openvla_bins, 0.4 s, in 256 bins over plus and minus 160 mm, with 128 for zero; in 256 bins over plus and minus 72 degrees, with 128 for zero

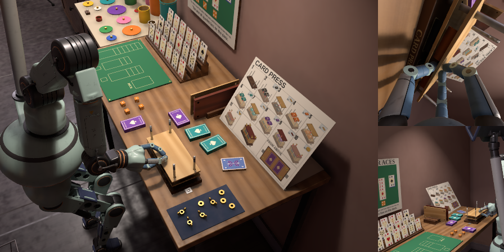R -95 113 1317, 81 1 59, 39 -75 -53, 9, tips 0 -15 147, 9 7 145, -8 8 145. Base. Camera 1079, 0 -71 -71

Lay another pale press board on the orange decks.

124 130 127 128 128 128 30 128 128 128 129 128 128 127 128 129 128 128 128
